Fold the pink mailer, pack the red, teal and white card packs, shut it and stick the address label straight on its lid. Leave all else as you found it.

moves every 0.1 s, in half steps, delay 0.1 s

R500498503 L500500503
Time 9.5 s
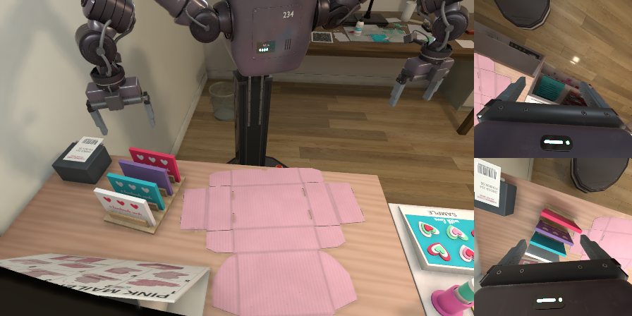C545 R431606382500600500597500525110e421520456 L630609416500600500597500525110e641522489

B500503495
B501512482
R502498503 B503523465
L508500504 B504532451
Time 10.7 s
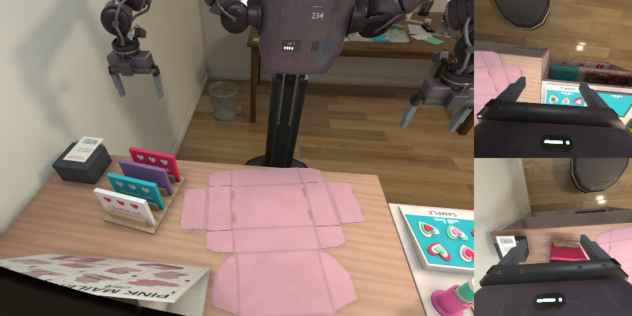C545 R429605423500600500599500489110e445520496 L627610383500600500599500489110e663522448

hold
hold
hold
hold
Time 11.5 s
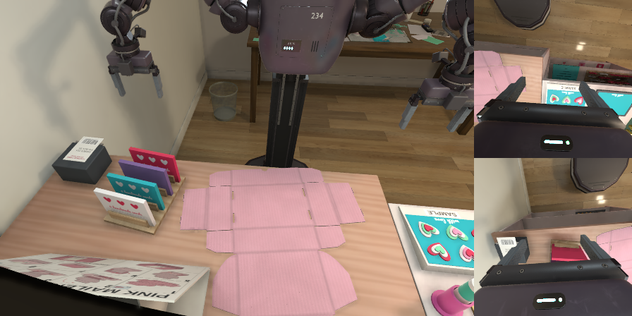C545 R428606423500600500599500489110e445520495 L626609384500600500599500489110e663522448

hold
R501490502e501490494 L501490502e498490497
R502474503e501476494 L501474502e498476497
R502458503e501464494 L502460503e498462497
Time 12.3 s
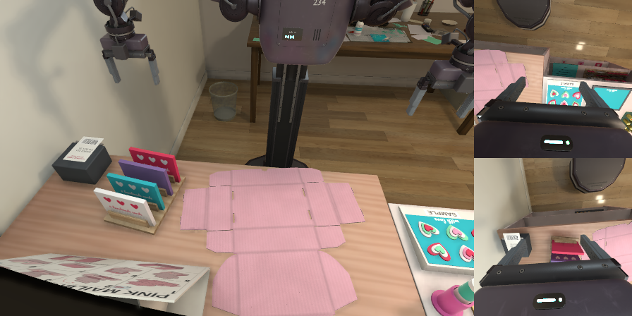C545 R428592423500600500599500489110e446508496 L626596384500600500599500489110e662510449

R501462502e499460496 L500462503e498462494
R501460504e499460496 L501462504e499460496
R501466504e496462495 L502468503e498462494
R502482503e495476494 L502482503e499474493
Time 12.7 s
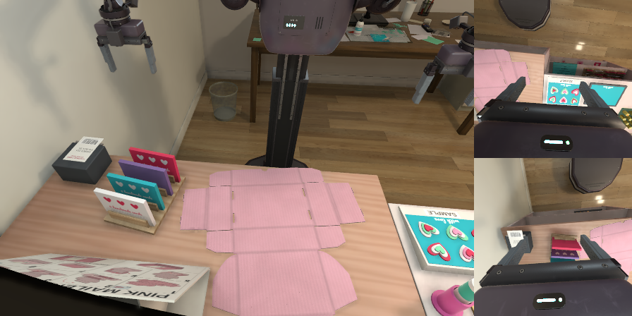C545 R428584423500600500599500489110e445499496 L626588384500600500599500489110e662501448

hold
R501500502
hold
hold
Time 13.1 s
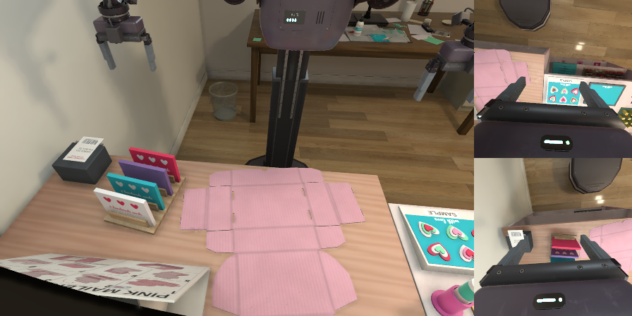C545 R428584423500600500599500489110e445498495 L626588384500600500599500489110e663500448

R529522498489488496460 L499520508491512505460
R557548491479476493460 L495544517483522511460
R568554489477474493460 L493550523478526515460
R570552488477474490500 L495548522478528515500
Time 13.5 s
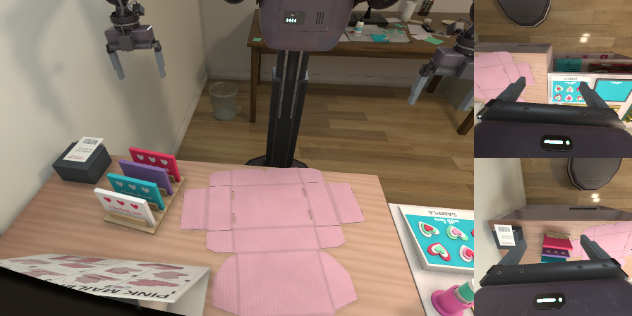C545 R437593421505599489600495503106e440506503 L625595386493599490597505475110e672508454

R571554487477472490460e479542525 L494550518480526513500
R567554485478472492469 L492550516480526513460
R561550487478476492500 L492546516482524512500
R558546490478478492500 L492542516483522511500
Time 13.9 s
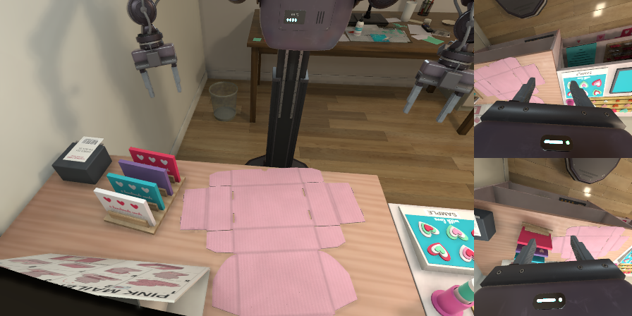C545 R452605417516595474597491524070e436515507 L623606390480595478589509455066e683525462

R552540492482480494500 L488538517485520510500e526584533
R545534495485482494500 L484534515486518508500e511530527
R539530495486484496500 L487530513488516507500e500484523
R535530493486486496500 L487532513489514506500
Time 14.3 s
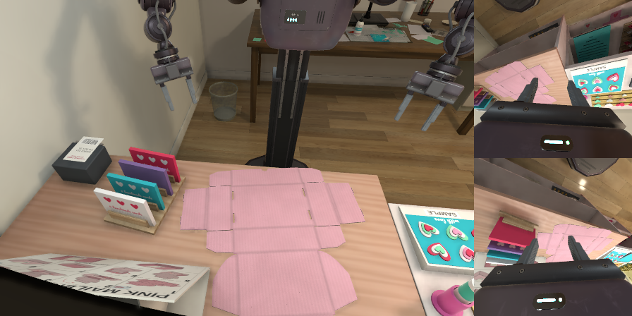C545 R463613415524591466592491539060e434519508 L620614392470591472581509442060e686534469

R552542485486486496500 L469542509488514507500
R564552472486486498500 L448554505485516507500
R561548462490494503500 L439548497488508502500
R548538457497504505500 L437532489495498497500e494654464
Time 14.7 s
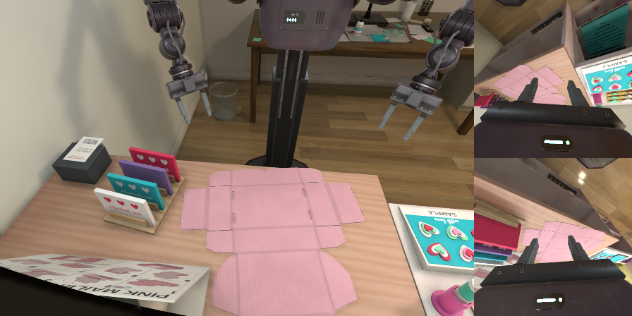C545 R475623409528587460588494548060e428533501 L610625393464587466575506434060e687545466

R539532456501510507500 L438522483499492496500e472654448
R531526455506516511500e500656436 L431516481504488492500e449632420
R524520453510522515500e521654414 L427512479506484488500e432602395
R523516446512526516500e538626391 L418510473504484486500e414568379
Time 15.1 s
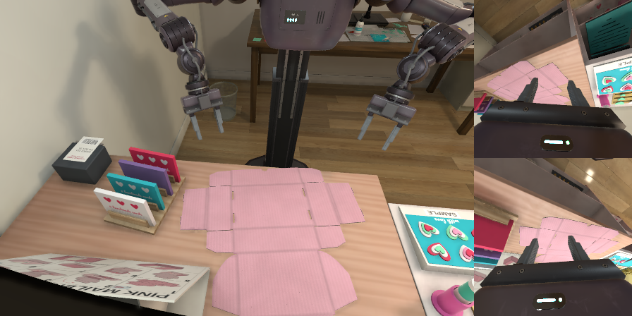C545 R482630399516590460593499537060e428564486 L595629388472589465581502441060e677574450

R524518443512528516500e549586375 L414512472507482487500e402534371
R519510459508520514500e538540403 L414510472506482488500e401486372
R509500485 L422508475506482488500e408450384
L441504483504484489500e422442411
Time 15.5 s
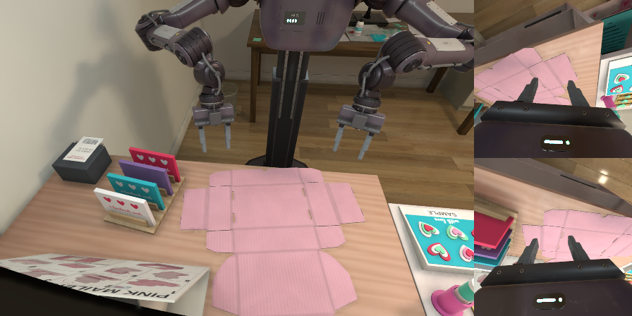C545 R486632389503594465597506523060e435575468 L576632381485593467588497452060e657573423

L471500495
R502498506
hold
hold
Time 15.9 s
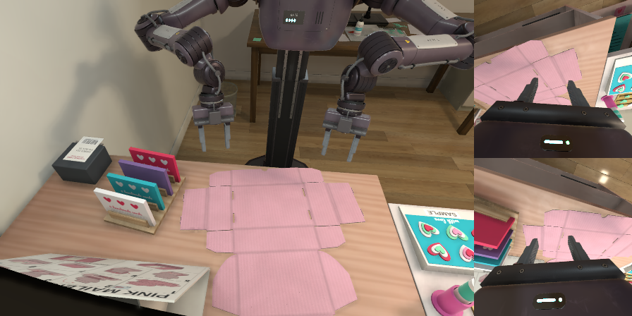C545 R486632390503594465597506524060e435575469 L573632380489594467589495455060e651569418

L501498502500500500500
R499500498500500500460 L500498500500500500460
R492508471497504500460e505496481 L503510475496496501460e500484497
R488518433494508499460e510488464 L510524439491490502460e500468490
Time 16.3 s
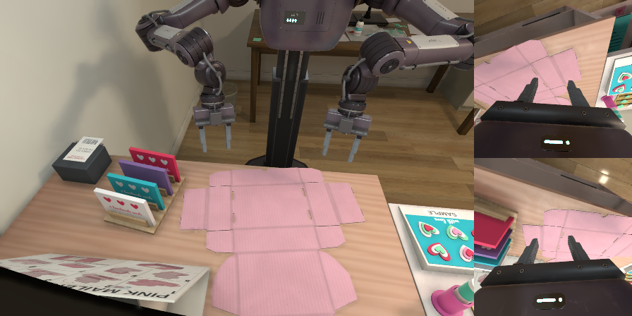C545 R485633387503593464597506522060e436574467 L573633378489593466590494456060e652568417

R485524410493510501500e518498455 L515530416490486503500e495480491
R484526406490510500500e525512457 L516532414490486503460e493502495
R485524410490510500460 L515532416490488503466e489520499
R482522412490512500461 L515530419490488503500
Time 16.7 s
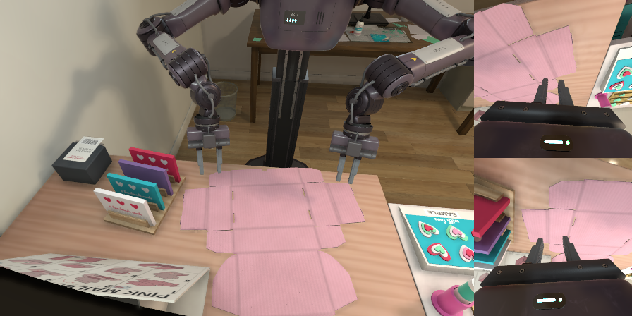C545 R481639367500591459599507514024e440576458 L576641358492590458594493466010e650567416

R482522412492512499500 L515532422490486503500
R483524411492510499500 L513536423490486503500
R485526410490510500500 L510550436491490502500
R483528411490510500500 L508564455494494502500
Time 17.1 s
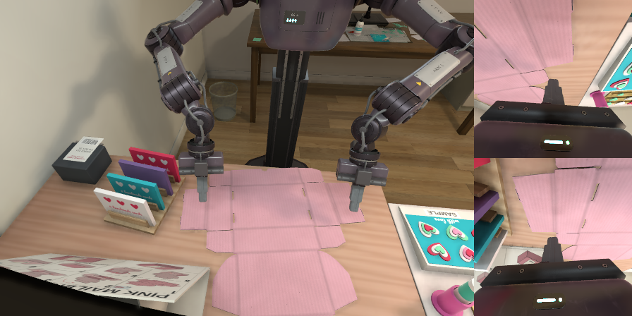C545 R477645346497589454600507506000e449579448 L578650341495587452597493476000e645571415

R487546429493508501500 L505548478
R493562449494506499500 L502518496
R497554474 L501508504
R501532494 L501512504
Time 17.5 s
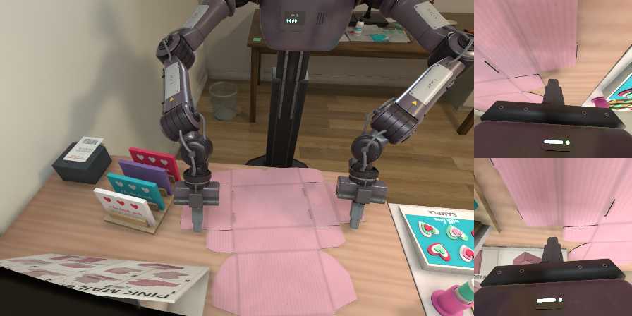C545 R474657334495587451600507501000e458582441 L579657338495587451597493477000e643574415

R502520503 L500516503
R502518503 L500518503
R501512502 L500512503
Le493496495
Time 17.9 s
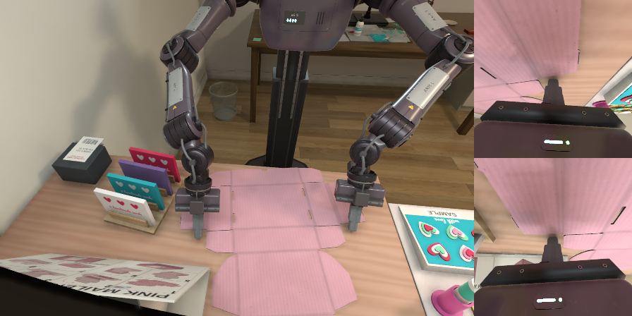C545 R474660334495587451600507501000e459583441 L579660338495587450597493477000e642575415

hold
hold
R499502511 L499500511
R500500523 L498498520
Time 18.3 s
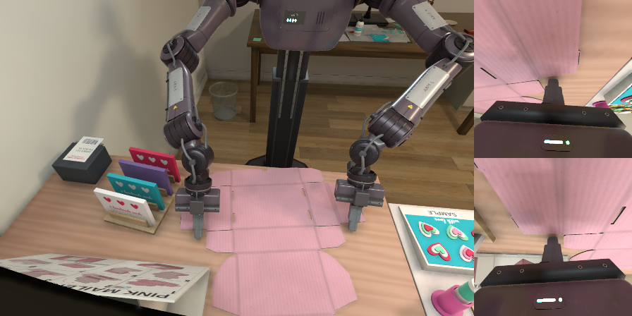C545 R474660334495587450600507501000e458584441 L579660339495587450597493477000e642574415

R512500544 L508498529
R528500562 L520498535
R536500568 L527498537
R538500561 L527498534
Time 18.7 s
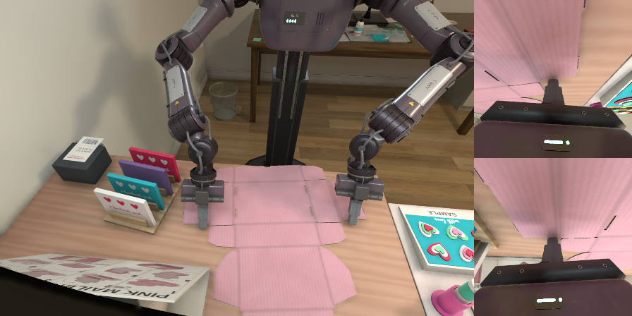C545 R479660345495587450600507501000e452586449 L582660345495587450597493477000e648574418

R538502557 L526500530
R538500557 L525500529
R537500560500500500500e487502523 L525500531
R537500560e488500520 L526498533
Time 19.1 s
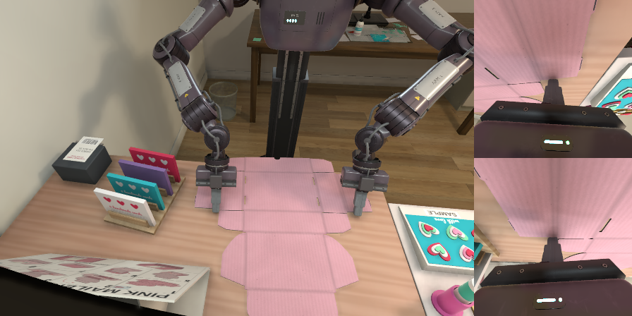C545 R487660357494587450600507501000e448587456 L587660352495587451597493477000e655574422

R538500561 L526500533
R538500557 L524500530
R527500540 L517500522
R516500523 L510500515
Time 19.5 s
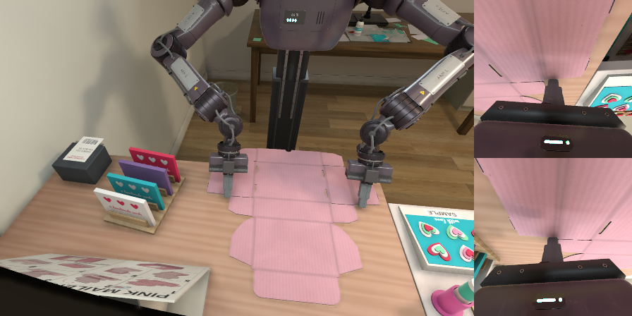C545 R494660368494586450600507501000e446588460 L592660358494587450597493477000e661573426

hold
R502500503
hold
hold
R511470507496502498540 L496476488504498515500e506486498
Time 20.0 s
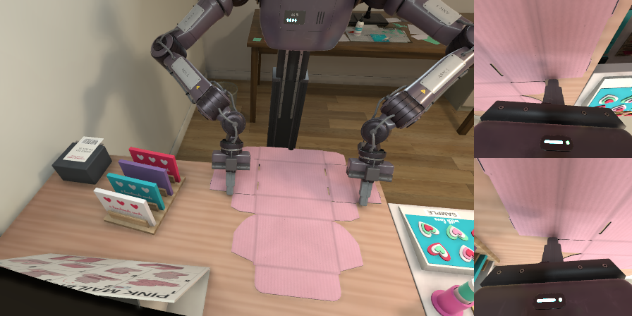C545 R495660369494587450600507501000e446588461 L593660358495587450597493477000e661572427

R521446514492504499540 L490454475511496530540
R536454530489504499540 L489458470512494534540
R551482551490504497540 L489480476513494536540
R557496559490504497540e501508514 L489490476510494535540
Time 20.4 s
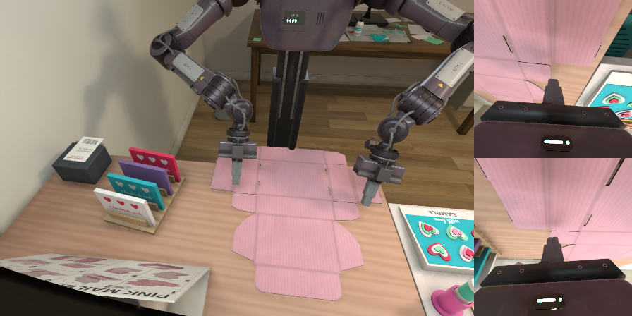C545 R503652376494583445600505497014e444588464 L590653353475587458596519481000e664570428

R557500559492504499540e502508509 L487490474512494534540
R557500559492504499540e504508505 L486490476512494534540
R559500558490504497540 L484490477512494534540
R559500558490504497540 L487490477512494534533
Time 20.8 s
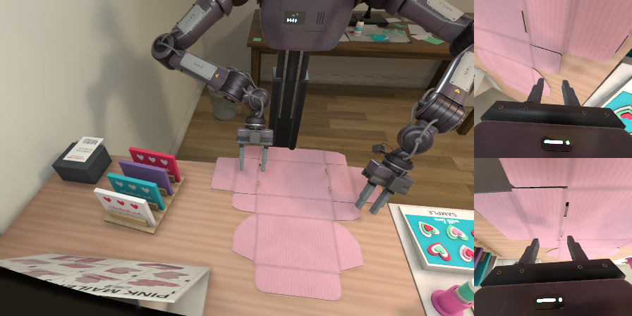C545 R516652389493579439600504494071e445590465 L587651347455581464589545489051e664571428

R558498561490504497533 L487488477512494534500
R558498561490504497500 L487488477510494535500
R559504558490504497500 L487490477510494535500
R555522553493504498500 L487494477512494534500
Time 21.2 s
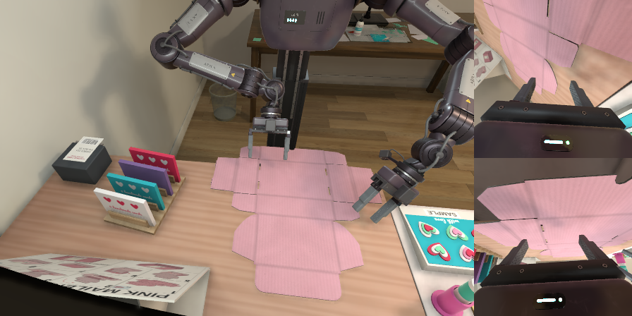C545 R529652402493575434600501490104e448584452 L585649341436570468574567498070e661575428

R546536542493502498500 L484494480512494534500
R526532526494500499500 L484498482512494534500
R504522512 L480502485512494534500
R498518507 L479504486510494533500
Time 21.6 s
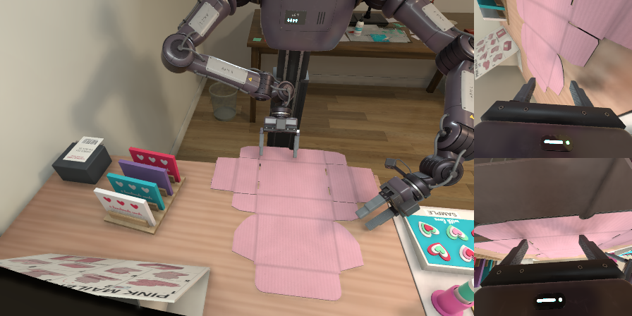C545 R536658407492572431599500489104e458580439 L581649336421553471553584508070e655581426

R495514504 L474506487511494530500
R497508502 L464504487505496519500
L454500488
L452498487500500500500
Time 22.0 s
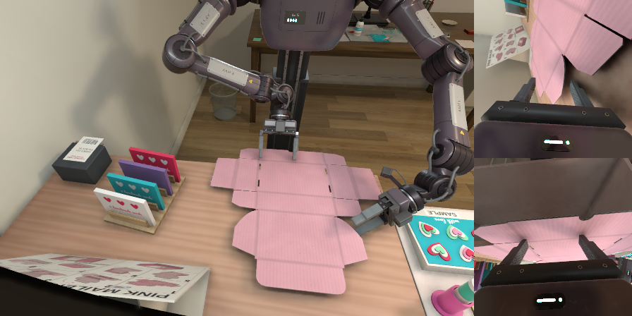C545 R535660407492572431599500489104e459580439 L574650333414542471540591513070e647585423

R498498501 L453498489
R497482490494500499500 L471500495
R496466472488500502500
R495468443487500503500 L500496503
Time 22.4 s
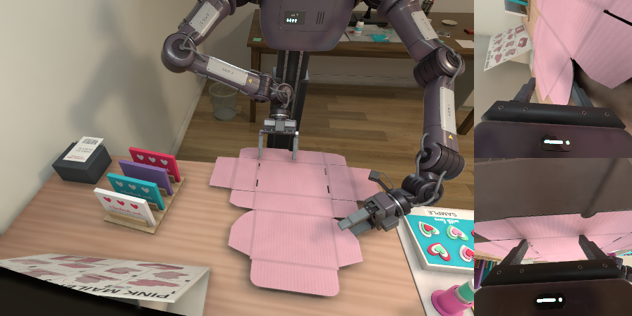C545 R535657404492569428599500489104e459577437 L567651331414543471540590514070e642586421

R493484421486500501500
R490502429486500501500
R494516454487500500500
R497528480493500501500
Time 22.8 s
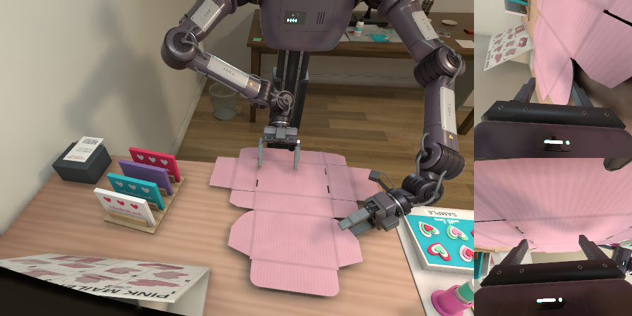C545 R533657389491561422599500489104e463573432 L567650331414543471540590514070e642586421

R499534496
R498524504
hold
hold
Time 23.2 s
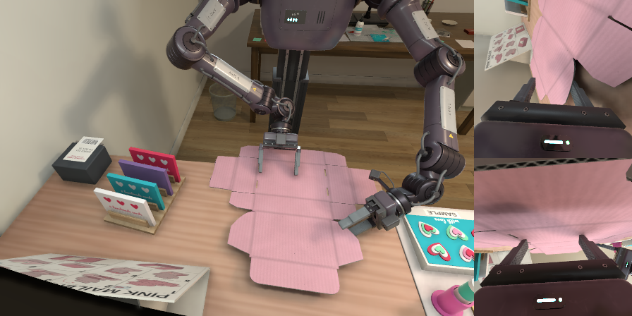C545 R534659388491559420599500489104e466573430 L568650332414542471540591513070e642585421

hold
hold
hold
L493476508495514504500
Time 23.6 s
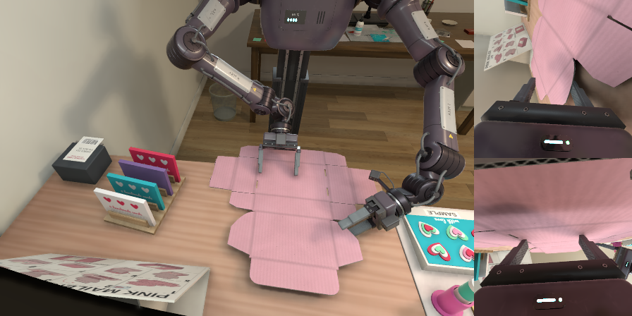C545 R534659388491559420599500489104e467572430 L568650331414543471541590513070e641585421

L490454513491528507500
L491452517485530504500
L495458522479530496500
L500464526475526491500e521466491
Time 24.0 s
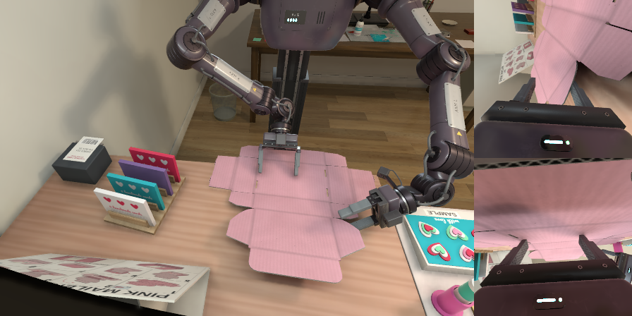C545 R534659388491559420599500488104e467572429 L566642335409539486540591495070e641579416

L500466528474524490500e529466498
L501468530473522491500
R496522508 L501468530473522491500
L500472533473522491500
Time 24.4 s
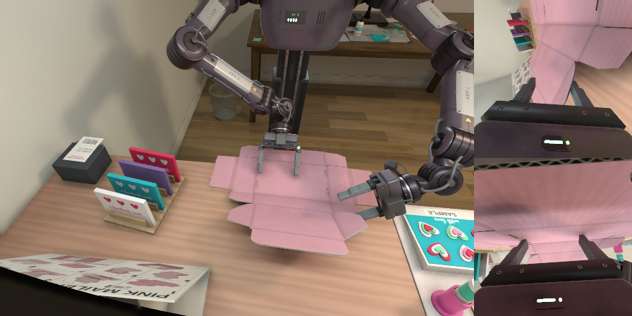C545 R534659388491559419599500489104e467572429 L567635341410544493544584469070e648573417

L500474536473522491500
L501476540473522491500
L502478542473522491500
L504480543474524490500
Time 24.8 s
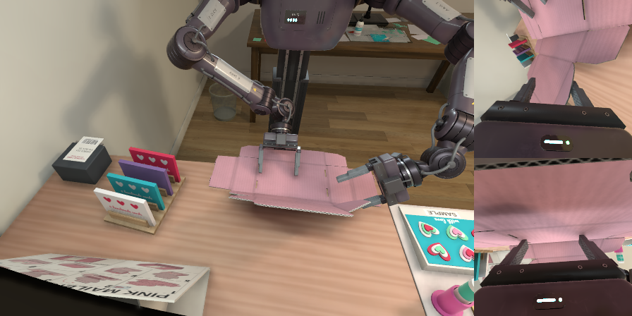C545 R534659388491558419599500489104e467572429 L568630349413549497542572444070e656567420

L505484545475524491500
L506488546474524493500
L509490549473524496500
L510494551472522497500
